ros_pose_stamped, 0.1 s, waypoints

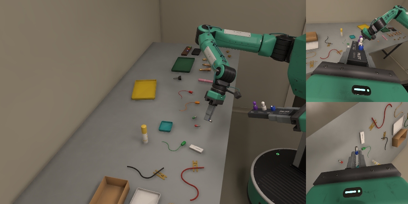R 627 -209 114, 53 9 -85, 80 29 53, 9. L 620 92 303, 14 -92 -37, -99 -14 0, 43. Camera 1309 458 832, -43 -71 -55, -83 55 -7
right_pose: {position: {x: 0.6271, y: -0.2095, z: 0.1141}, orientation: {x: 0.564, y: 0.777, z: 0.198, w: 0.196}}
right_gripper: {position: 0.0094}
left_pose: {position: {x: 0.6203, y: 0.0920, z: 0.3033}, orientation: {x: 0.626, y: -0.541, z: 0.426, w: 0.367}}
left_gripper: {position: 0.0433}

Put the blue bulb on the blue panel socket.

right_pose: {position: {x: 0.6302, y: -0.2093, z: 0.1379}, orientation: {x: 0.464, y: 0.810, z: 0.227, w: 0.279}}
right_gripper: {position: 0.0003}
left_pose: {position: {x: 0.6205, y: 0.0923, z: 0.3032}, orientation: {x: 0.626, y: -0.543, z: 0.424, w: 0.365}}
left_gripper: {position: 0.0335}
